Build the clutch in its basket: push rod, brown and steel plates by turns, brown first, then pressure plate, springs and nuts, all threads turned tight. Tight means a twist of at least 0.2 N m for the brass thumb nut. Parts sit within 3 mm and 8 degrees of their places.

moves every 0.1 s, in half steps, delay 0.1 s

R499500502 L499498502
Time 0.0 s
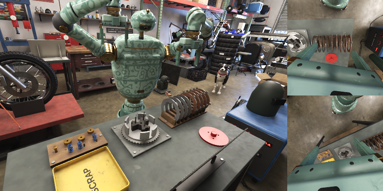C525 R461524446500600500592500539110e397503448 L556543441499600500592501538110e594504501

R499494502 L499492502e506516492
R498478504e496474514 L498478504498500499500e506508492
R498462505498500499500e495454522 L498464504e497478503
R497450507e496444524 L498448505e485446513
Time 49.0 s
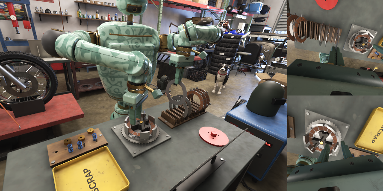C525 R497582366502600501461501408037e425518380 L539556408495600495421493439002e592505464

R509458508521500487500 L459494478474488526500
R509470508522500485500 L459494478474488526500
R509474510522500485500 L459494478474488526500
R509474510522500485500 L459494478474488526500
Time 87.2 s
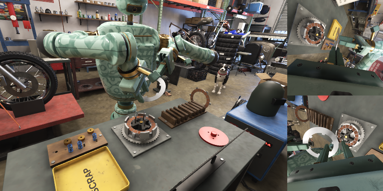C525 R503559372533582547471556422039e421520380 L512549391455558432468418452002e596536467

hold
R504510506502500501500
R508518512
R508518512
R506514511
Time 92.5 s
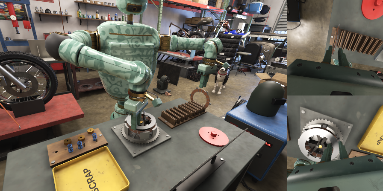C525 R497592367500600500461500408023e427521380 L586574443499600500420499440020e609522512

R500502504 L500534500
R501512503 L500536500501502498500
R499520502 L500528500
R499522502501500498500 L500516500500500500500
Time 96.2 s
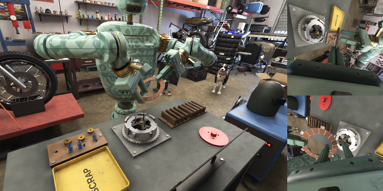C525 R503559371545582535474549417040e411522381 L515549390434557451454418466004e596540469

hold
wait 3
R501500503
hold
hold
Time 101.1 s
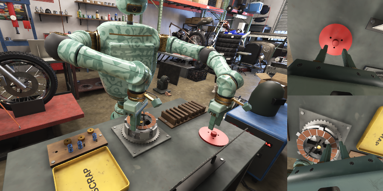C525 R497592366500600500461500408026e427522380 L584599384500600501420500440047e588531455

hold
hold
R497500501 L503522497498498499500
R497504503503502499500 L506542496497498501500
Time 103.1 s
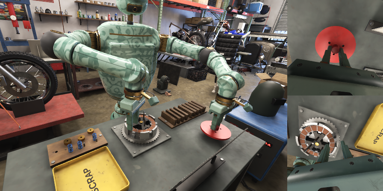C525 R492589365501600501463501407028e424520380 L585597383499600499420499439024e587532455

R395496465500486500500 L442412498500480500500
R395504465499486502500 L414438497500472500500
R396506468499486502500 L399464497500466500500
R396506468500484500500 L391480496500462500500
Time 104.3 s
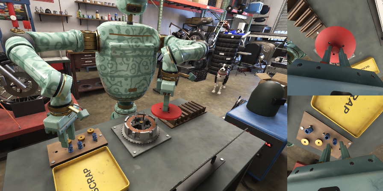C525 R439598346500600500488500401028e384522389 L522577380500600499483499401024e568523440

L391496496500462500500
L408502497500468500500
R501500503 L439512499497480501500
L471512501497490501500
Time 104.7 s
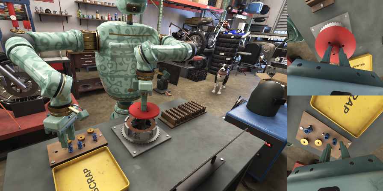C525 R439598346500600500488500401028e384522389 L500578379501600500509500400024e551524433

L491506500
L499500502
hold
R499498502
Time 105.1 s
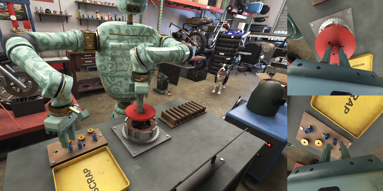C525 R439598346500600500488500401028e384522389 L498579379500600500511500401024e548526432

hold
hold
L502496501
hold
hold
L501498503
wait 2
L502500501502500501500
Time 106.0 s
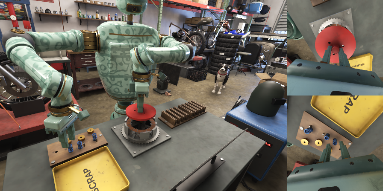C525 R439598346500600500488500401028e384522389 L498579379500600500511500401024e549526432

L504504502
L505506502502500501500
L505504502
L504504502
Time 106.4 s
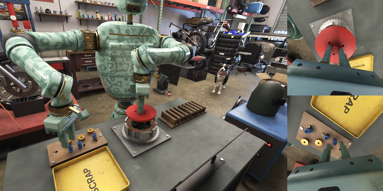C525 R439598346500600500488500401028e384522389 L499581379500600501511501401024e549527432

L501508503
L499508502
L499508502
L499508502
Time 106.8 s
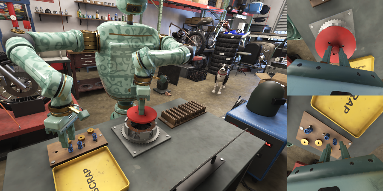C525 R439598346500600500488500401028e384522389 L499583380500600501511501401024e549528433

L499508502
L500506500
L500506500
L499506502
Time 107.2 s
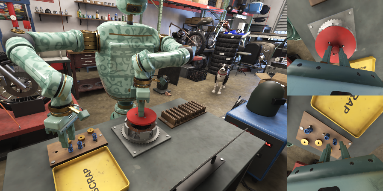C525 R439598346500600500488500401028e384522389 L499585379500600501511501401024e549530433

L499506502
hold
hold
hold
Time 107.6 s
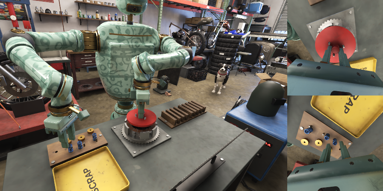C525 R439598346500600500488500401028e384522389 L499587379500600501511501401024e549531433

R499518502499502497500 L499512502
R501538503 L499526502
R500542500 L499532502
R500536500 L501526503
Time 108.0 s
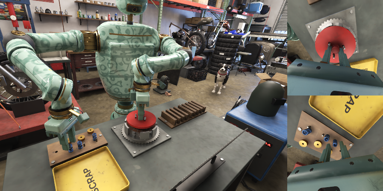C525 R439602346501600500487500401028e384524389 L499590379500600501511501401024e549533433

R499520502 L501514503
L499502502500498500500
hold
L501498503502500501500
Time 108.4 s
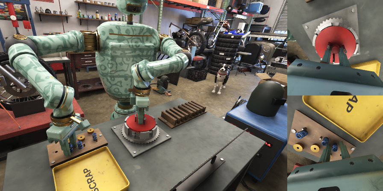C525 R439607346501600499487499401028e385526388 L499594379500600501512501401024e548535433

hold
hold
R501498503500500500471 L499500502502500501510
hold
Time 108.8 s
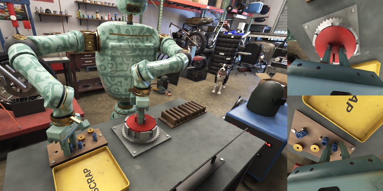C525 R439607346501600499487499401028e385526388 L499593379500600501512501401024e549535433

hold
R500500500
R500494500 L499494502
R499470502 L499470502
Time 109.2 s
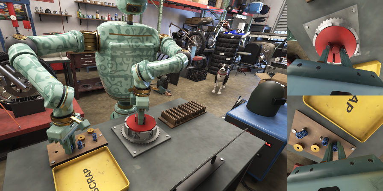C525 R439607346501600499487500401015e385526388 L499594380499600502512502401034e548535433

R505444504 L504442502
R528430517 L517426512
R553430530 L532428527
R574442541 L557448545
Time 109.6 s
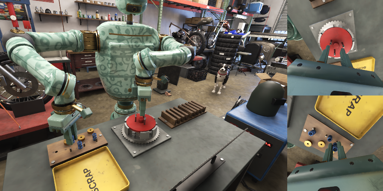C525 R443596348501600499487499401015e384522389 L501581381499600501512502401034e551528433

R584456548e543472482 L575472559
R588464549 L582484567
R586464549 L581486568
R585464550 L581486568
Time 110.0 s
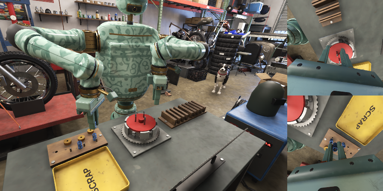C525 R461586359500600499487499401015e393516385 L517575394499600501511501401034e569524440

R585466550 L582486567
R588472549 L582486567
R589478550 L582488567
R587486551 L580488566
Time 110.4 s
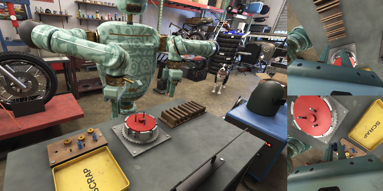C525 R480580370500600499487499401015e407513382 L535572408499600501511501401034e587523454

R581496549502500501500 L575488563
R559508535 L559490550
R533518519 L540492533
R512514507 L519496517
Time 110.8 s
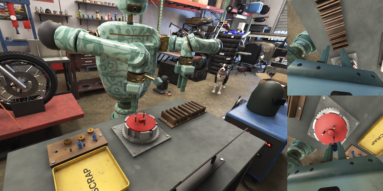C525 R495580379499600500487500401015e423513381 L549570420499600501511501401034e599521470

hold
hold
hold
R500502500
R500508500
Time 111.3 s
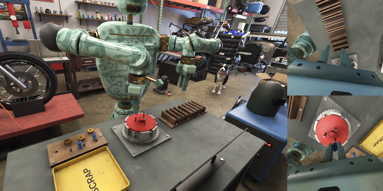C525 R496581379500600500487500401015e424514381 L551569421499600502511502401034e601521473

R500520500
R500528500
R500534500
R499536502
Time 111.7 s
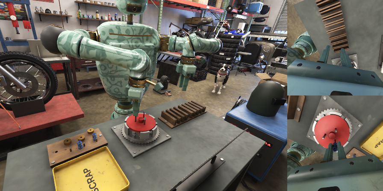C525 R496585379500600500487500401015e425517380 L551569421499600502511502401034e601521473

R499532502
R500524500
R500514500498500499500
R499506502498500499510
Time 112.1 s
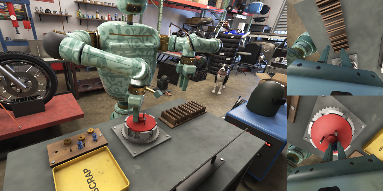C525 R496592379500600500487500401015e425521380 L551569421499600502511502401034e601521473

R499500502500500500508
hold
hold
R499494502
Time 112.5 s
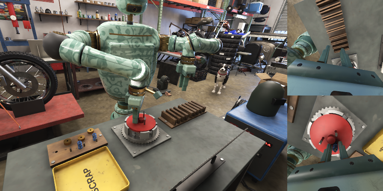C525 R496593379500600500487500401023e425521380 L551569421499600502511502401034e601521473

R499470502
R496444498
R477442492500512500500
R454456484500524500506
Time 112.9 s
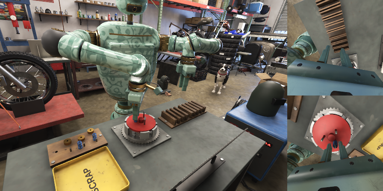C525 R496587379500600500487500401023e424518380 L551569421499600502511502401034e601521473

R440476478500532500500
R435490474500534500500
R434502476500536500500
R434508476500536500500
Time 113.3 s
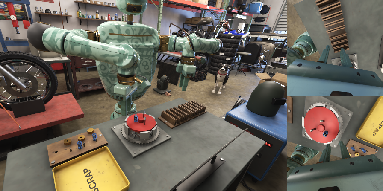C525 R484581374501600500466500406029e412515381 L551569421499600502511502401034e601521473

R434516476500536500500
R436522476500536500500
R438526477499536502500
R438530477499536502500
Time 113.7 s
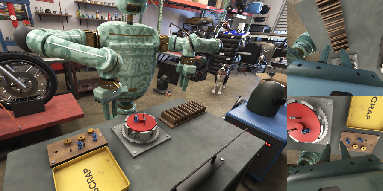C525 R470584368501600500442500419029e399517383 L551569421499600502511502401034e601521473

R442538479500534500500
R447544481498532499500
R466544487497520501500
R486538496500508500500
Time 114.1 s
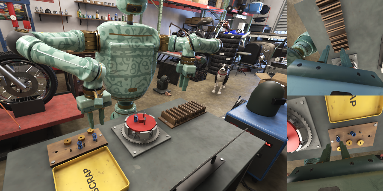C525 R458592363501600499423500437029e390522386 L551569421499600502511502401034e601521473

R498522499
hold
hold
hold
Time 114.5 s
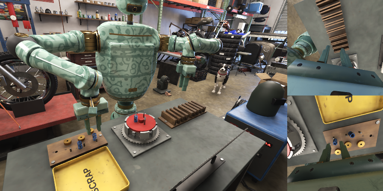C525 R456598363501600499420500439029e389525387 L551569421499600502511502401034e601521473

hold
R499514502499500502500
R498530504
R498532504
R499524502
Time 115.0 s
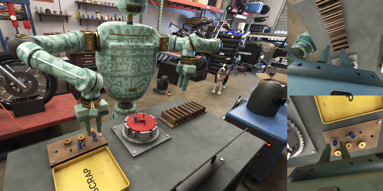C525 R456601363500600499421499439029e390526386 L551569421499600502511502401034e601521473

R499514502
hold
hold
R500498500
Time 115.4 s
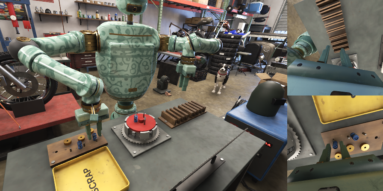C525 R456605363500600499420499439029e390528386 L551569421499600502511502401034e601521473

hold
hold
R500498500500500500471
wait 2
R499500502
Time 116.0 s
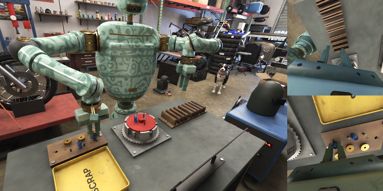C525 R456605363500600499420499439015e390528386 L551569421499600502511502401034e601521473

R499484502
R502456501
R515434505
R537424510
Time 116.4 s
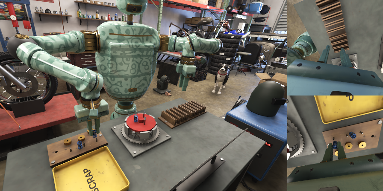C525 R456598363500600499420499439015e389526386 L551569421499600502511502401034e601521473

R562428514
R580442517
R590450520e572470479
R591454520
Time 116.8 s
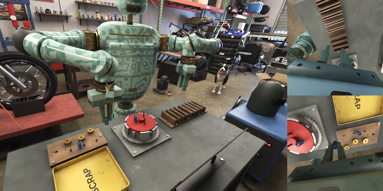C525 R471584366500600499420499439015e398520383 L551569421499600502512502401034e601521473

R591458520
R593466521
R595478522
R595488522
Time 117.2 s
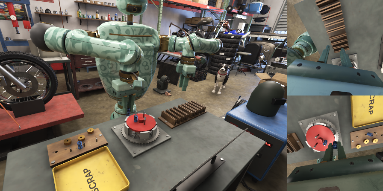C525 R491576371500600499420499439015e417515381 L551569421499600502511502401034e601521473

R580502517
R552514512
R524516506
R505508502501500498500
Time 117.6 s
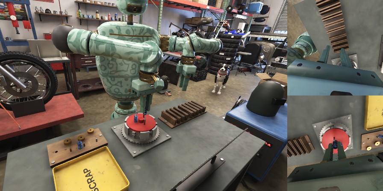C525 R506577375500600499421499439015e433515381 L551569421499600502511502401034e601521473

hold
hold
hold
R497504501
R497510501502500501500
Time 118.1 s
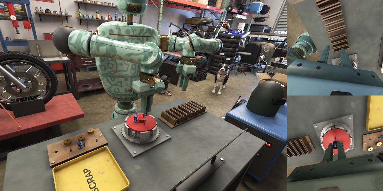C525 R506578375500600500420500439015e434516381 L551569421499600502511502401034e601521473

R497520501
R500528500
R500536500
R499538502
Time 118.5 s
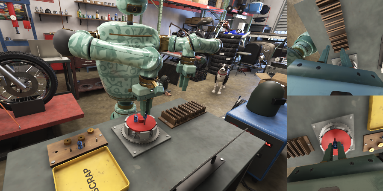C525 R506582375500600501420500439015e434519381 L551569421499600502511502401034e601521473

R499532502
R499526502
R500514500
R500506500500500500510
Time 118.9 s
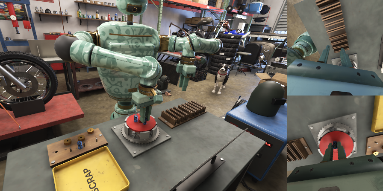C525 R506590375500600501420500439015e434523381 L551569421499600502511502401034e601521473

R499502502500500500508
hold
hold
R500492500
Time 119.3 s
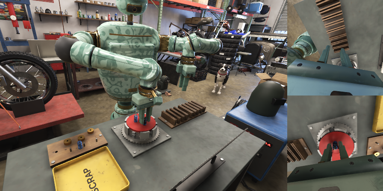C525 R506591375500600501420500439023e434523381 L551569421499600502511502401034e601521473

R498468499500502500500
R490444498500506500500
R465452489500518500500
R443476480500530500506
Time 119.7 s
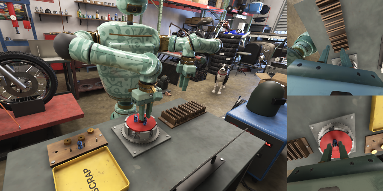C525 R505584374500600501419500441023e433520381 L551569421499600502511502401034e601521473

R431492474500536500500
R429498473500538500500
R432502475500538500500
R432506475499538502500
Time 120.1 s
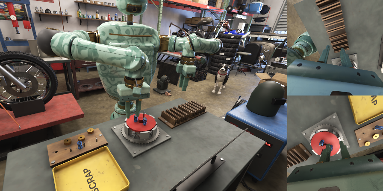C525 R491581369501600500407501463029e420518380 L551569421499600502511502401034e601521473

R431512474499538502500
R432514477500536500500
R432516477500536500500
R432516475497538501500
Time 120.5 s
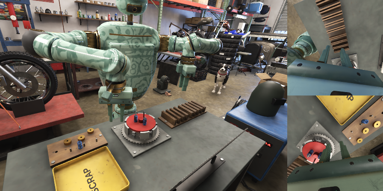C525 R477584363501600500400501491029e406521381 L551569421499600502511502401034e601521473

R432516475499538502500
R432514475500536500500
R432514475500536500500
R432518475500538500500
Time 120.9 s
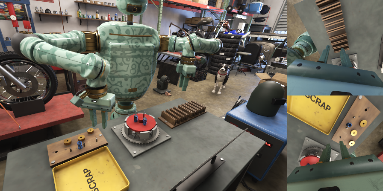C525 R462587357501600500402501519029e395523384 L551569421499600502511502401034e601521473

R434524476499538502500
R440532478497532501500
R460538487498520499500
R483538495500510500500
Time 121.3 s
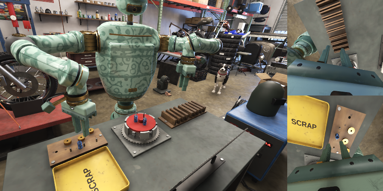C525 R448593351500600499411501545029e386526388 L551569421499600502511502401034e601521473

R496524500
hold
hold
hold
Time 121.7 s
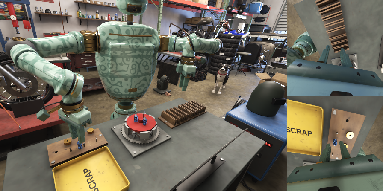C525 R446598351500600499413501549029e385529389 L551569421499600502511502401034e601521473

hold
R504520502500498500500
R505538502
R504544502
